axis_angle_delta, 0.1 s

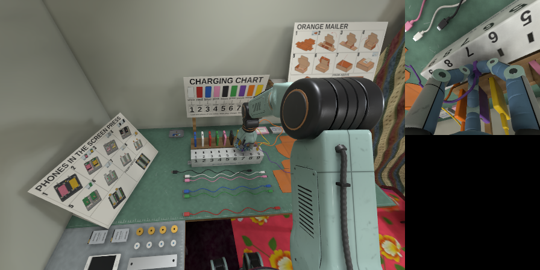R 518 -78 100, 2 -8 -100, 91 41 -1, 2, tips 0 -4 146, 14 7 144, -4 4 145. Base. Camera 54 201 695, 70 -8 -71, -12 -99 0

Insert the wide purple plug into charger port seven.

position: 0.0 0.0 -0.6; rotation: -0.84 0.28 -0.47 0.4; gripper: 2.6; thumb: 0.0 2.5 -1.8; index: -2.7 -1.5 -1.9; middle: 2.8 -1.8 -2.6
